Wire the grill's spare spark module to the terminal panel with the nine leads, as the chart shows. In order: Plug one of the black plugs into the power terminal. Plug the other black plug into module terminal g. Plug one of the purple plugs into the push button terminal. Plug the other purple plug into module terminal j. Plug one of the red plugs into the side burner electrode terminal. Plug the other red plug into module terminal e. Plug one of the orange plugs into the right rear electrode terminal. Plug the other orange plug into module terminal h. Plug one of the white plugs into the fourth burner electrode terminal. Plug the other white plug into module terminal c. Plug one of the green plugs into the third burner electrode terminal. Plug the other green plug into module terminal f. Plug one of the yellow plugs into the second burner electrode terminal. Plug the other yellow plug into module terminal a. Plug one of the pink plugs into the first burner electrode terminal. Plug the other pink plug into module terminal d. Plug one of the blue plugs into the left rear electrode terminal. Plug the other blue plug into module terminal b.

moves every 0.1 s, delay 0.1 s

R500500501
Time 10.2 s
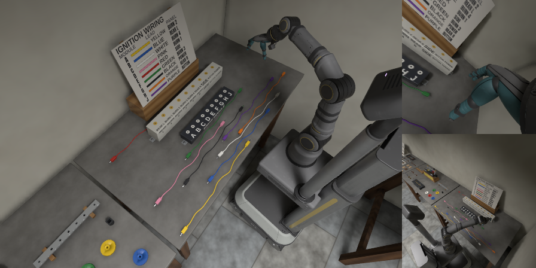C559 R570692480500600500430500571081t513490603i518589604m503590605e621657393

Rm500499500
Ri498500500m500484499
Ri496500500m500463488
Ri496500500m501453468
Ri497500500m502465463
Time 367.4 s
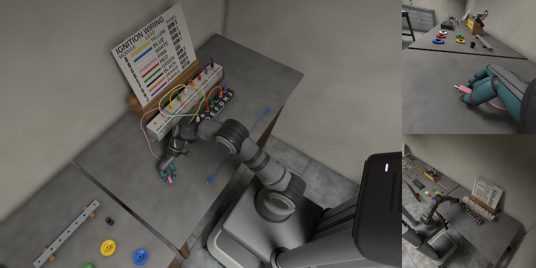C559 R471751346521584450408500460007t513525604i513553605m505536562e528660345

Rt500504500i501495500
Rt500504500i501495500
Rt500504498i501495498
Rt501513495i502486494m500500498
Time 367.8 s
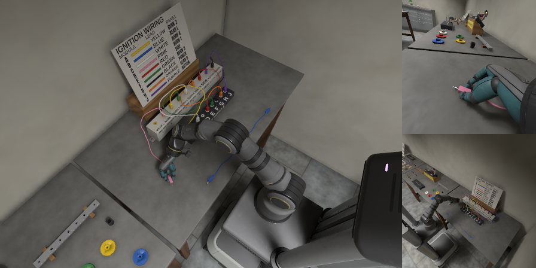C559 R471751346521584450408500460003t513528605i513550606m505536562e528660345

Rt503522491i504479490m500500497
Rt503523490i504479490
R500496501t503523490i504479490m500500497
R500491502
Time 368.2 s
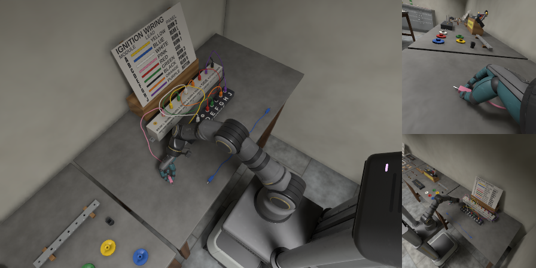C559 R471751346521584450408500460001t513529604i513548605m506537560e528660345

R503484503502499500500m500500497
R507478503504499502500
R514475502507498504500
R521475502511498505500m500500497
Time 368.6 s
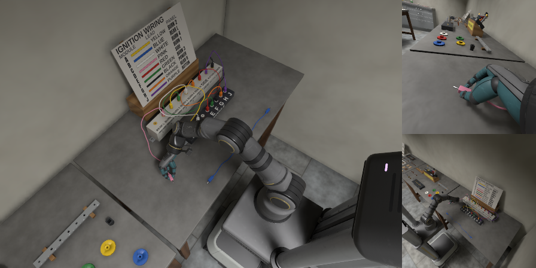C559 R472746346521585452408500460001t513529604i514549605m506537557e529656344

R528477503515498507500
R533480504517497509500
R534484509518496510500
R532487516518495511500m500501499
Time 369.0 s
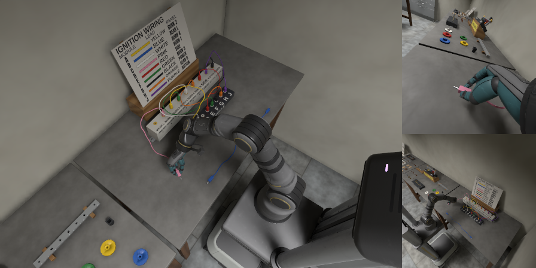C559 R482737348513595470410498457001t513529604i514549605m506537554e539643338

R529490525517494511500
R526492532516493512500
R524493536516493512500
R523494538516493513500
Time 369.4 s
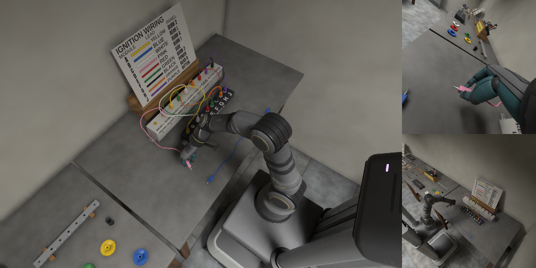C559 R492734358499600491414495450001t513529604i514549605m506538553e550636334

R523494538517493513500
R523494539517493513500
R524495539516493513500
R523495539516493513500
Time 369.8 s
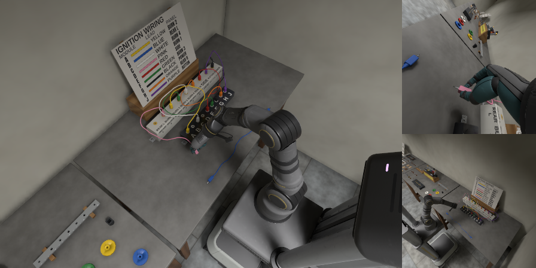C559 R500732373482598511420492441001t513529604i514549605m506538553e555634335

R523495539516493513500
R523495539517493513500
R523495539517493513500
R523496540517493513500
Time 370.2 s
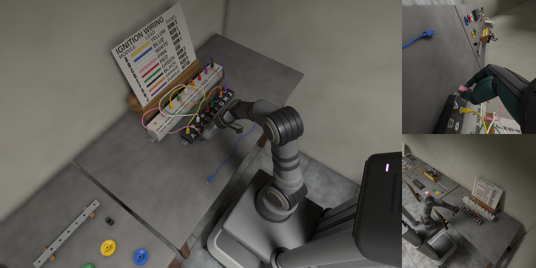C559 R508730387465589528427492433001t513529604i514549605m506538553e558635339

R523496540517493513500
R523496540516493513500
R522496539516493513500
R520498538515493512500
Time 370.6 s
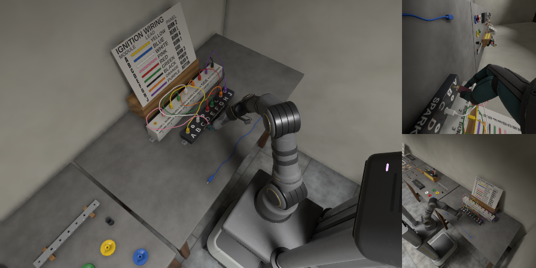C559 R516728402448575541434495425001t513529604i514549605m506538553e560638346

R512500537514494511500
R502504535511496509500
R489508532507497506500
R480512529504499503500
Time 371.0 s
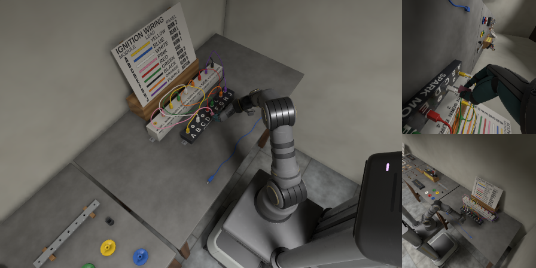C559 R519728416436560548440499420001t513529604i514549605m506538553e561645356

R475513523
R477512519
R483509512
R489507508
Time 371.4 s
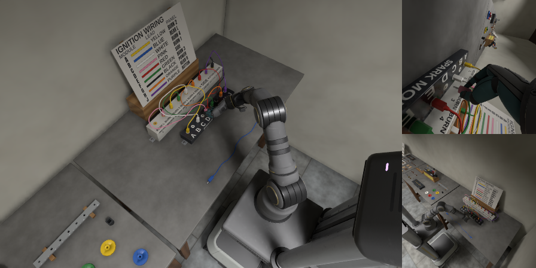C559 R511732424434558548441500419001t513529604i514549605m506538553e558652363

hold
R498501502
hold
Rt504522491
R500500500
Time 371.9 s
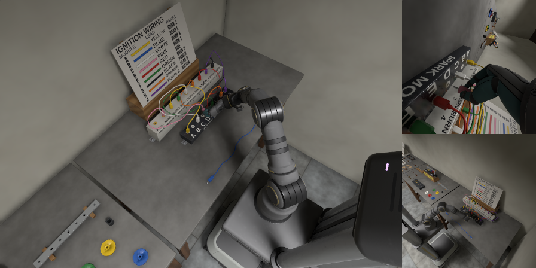C559 R509734425434558549441500420001t513529604i514549605m506538553e557655364

hold
hold
hold
R499500500
hold
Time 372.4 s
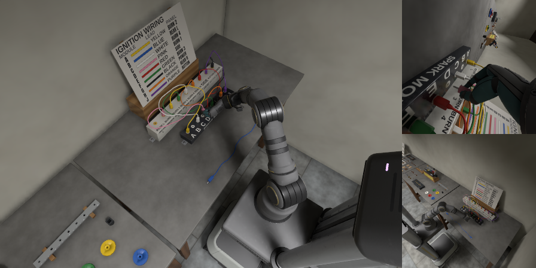C559 R508734425434558549440500420001t514529604i514549605m506538553e557655364

hold
R500500500
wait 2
R499503500500499503500
R498506501500500504500
R499507501500500504500
R499506500
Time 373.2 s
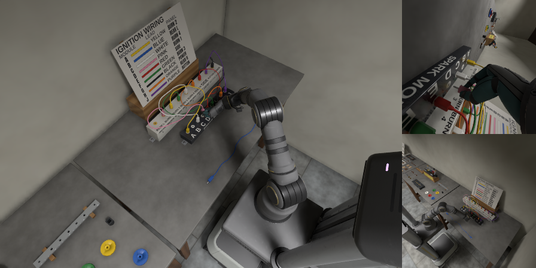C559 R508735426433556548441499419001t514529604i514549605m506538553e557656365

R499505500
R500505500
R500505500
R500506500
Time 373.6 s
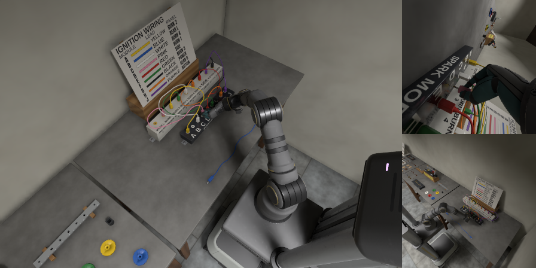C559 R508737426432555548441498419001t514529604i514549605m506538553e557658367

R500507500
R500507500
R500507500
R500508501
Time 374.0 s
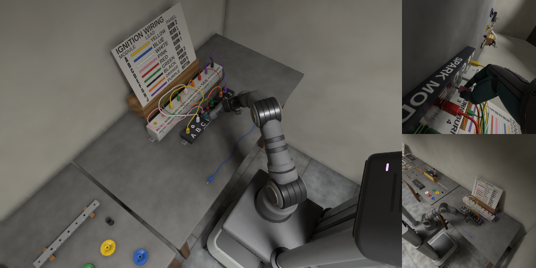C559 R508739426432555548441498419001t513529604i514549605m506538553e557659367

hold
hold
hold
R500501500t504517494i503483493
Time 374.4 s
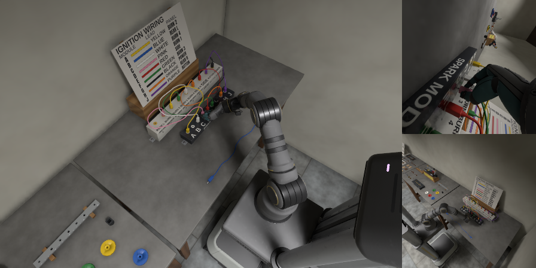C559 R508740426432554549441498419001t512529604i514549605m506538553e557660368

R500500500t501506498i501494498
R499499500t500499500i499500500
R500498500i499501500
R499493501t500499500i499502500
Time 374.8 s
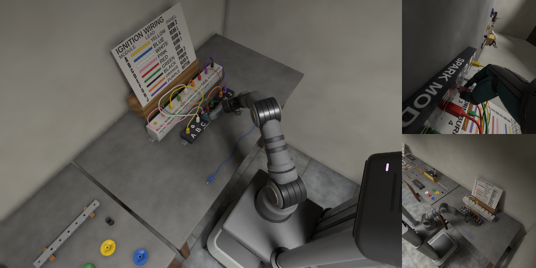C559 R508740425432555549441498419004t512527604i514550605m506538553e557659368

R499487501t500498500i500502500
R498484502t500497500i500503500
R498485502
R499491501i499502500m500500502
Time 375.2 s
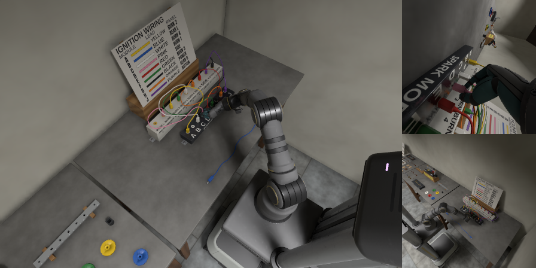C559 R508736426432555549441498420008t512525604i514553605m506538553e557658367

Rm500499505
R500499500i499501500m500499506
Rm500498504
Rt500499500m500499503
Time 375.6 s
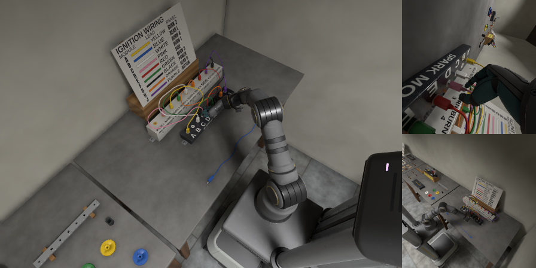C559 R507734426432555549441498419009t512524604i513555605m506536558e557656366

Rt500502500i500496500m500500504
Rt500504500i500494500
hold
Rt500504500i501494500
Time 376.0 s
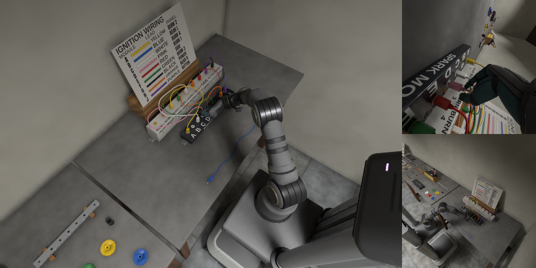C559 R507734426432555549441498419004t513526604i513551606m506536562e557657366

Rt500504500i501494500
Ri501494499
Rt500504500i501493498
Rt500499500i500497499
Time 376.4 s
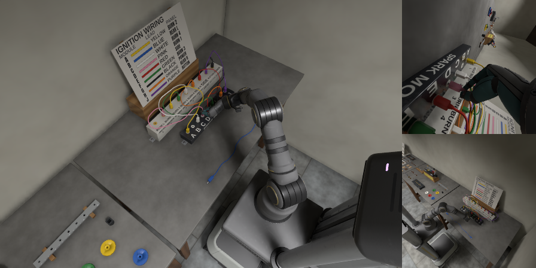C559 R507734426432555549441498419000t513530604i514545606m506536563e557656366

Rt501505498i501493498m500500499
Rt501511496i502488495m500500497
Rt502515495i503484494
R500503500m500500497
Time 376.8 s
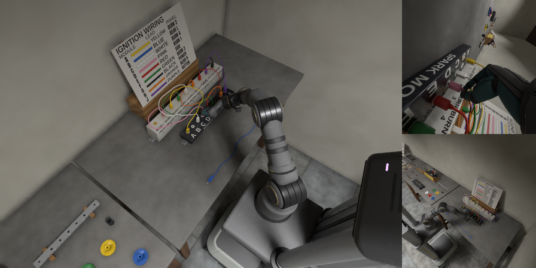C559 R507734426432555549441498419000t513531604i514544605m506536561e557656366

R501506501i503485494m500500497
R501509501t502515494i503483492
R501511501t502516494m500500497
R502513501
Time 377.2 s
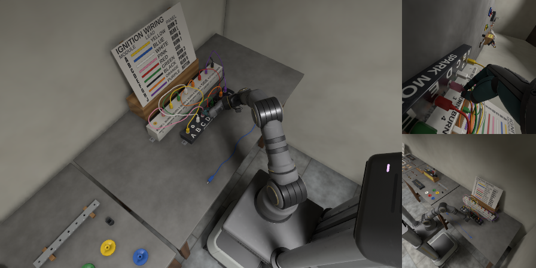C559 R507735426431554549441498419000t511532604i514544606m506536558e557657366

R502513502499500499500i503482492m500500497
R503513501
R504514501
R504515501m500501498
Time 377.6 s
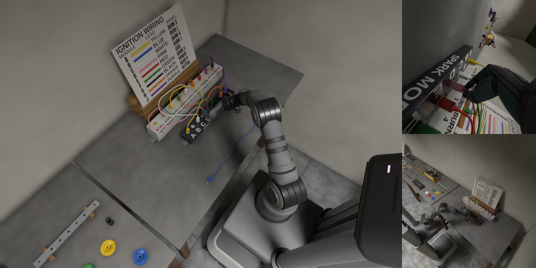C559 R507737426431554548441497419000t509533603i514545606m506536554e557659367

R504517501
hold
R503515501
R502509501
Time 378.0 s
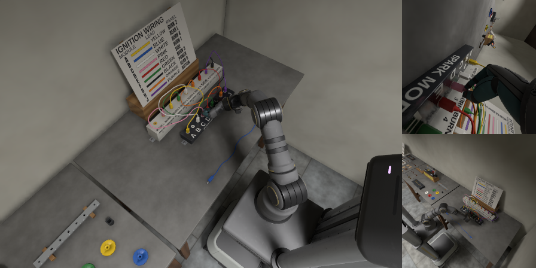C559 R508737426430553548441497419000t508534603i513546606m506537553e557659368

R501503500
R501498500
R501496500
R501496500
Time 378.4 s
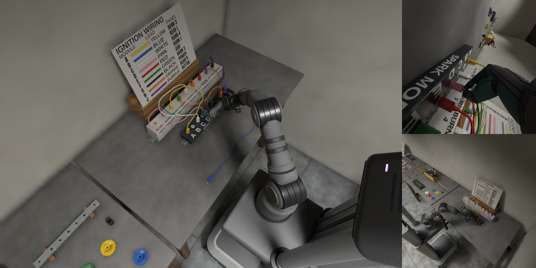C559 R507736426431555548441497419000t510533603i514545606m506537553e557658367

hold
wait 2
Rt503512496i503485494m500500501
Rt502502499i501496498m500500504
Rt501491501i499510500m500500505
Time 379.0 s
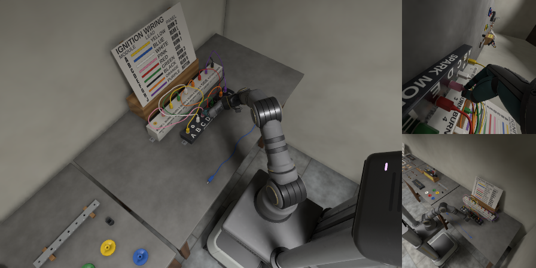C559 R507736426432555548441497419000t511533604i514544606m506537553e557657366

Rt501487501i499514500m500498507
Rt501487501i499515499
R500499500t500493500i499509499
Ri500503500m499500502
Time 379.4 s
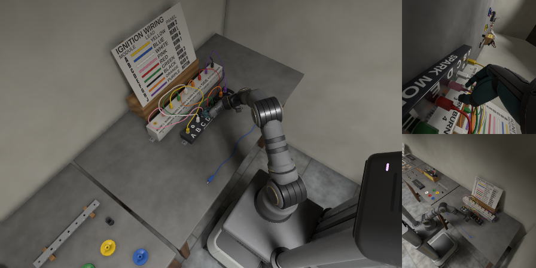C559 R508735426432555548441497419013t513521605i513558605m506535561e557657366

Rm499501502
R500499499m500501501
R502498498
R506494496
R511489492
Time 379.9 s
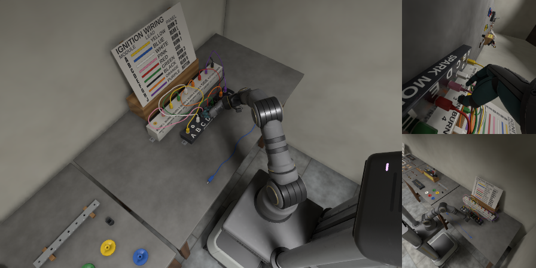C559 R508735426432555548441497419016t512519604i513560606m505536562e557657366

R518483487
R526476482
R532473480499502500500
R535475480499504500500
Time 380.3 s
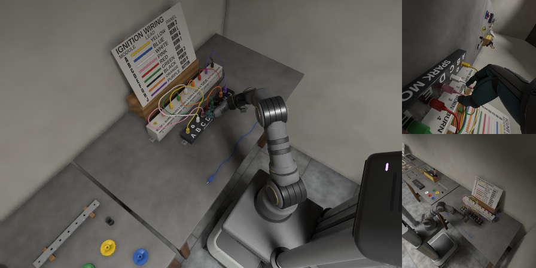C559 R514729422432555548441497419016t512519604i513560606m506536562e560651362

R535481485497508500500
R533490492496513499500
R531497500495517499500
R529503504495520499500
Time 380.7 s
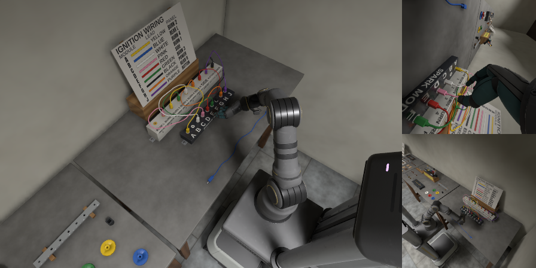C559 R527722416437557553433496426016t512519604i513560606m506536562e565642354

R528506507494521499500
R528507508494522499500
R528507509494522499500
R528507508494522498500
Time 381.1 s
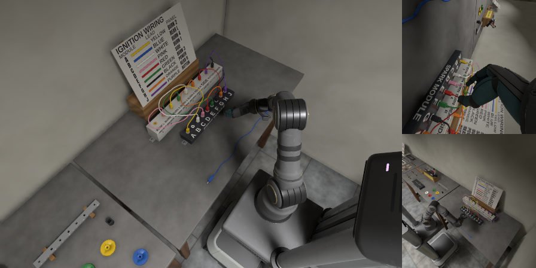C559 R538724418453561563416492446016t512519604i513560606m506536562e568640351

R527507508494522498500
R527507508494522498500
R528507509495522499500
R528507509495522499500
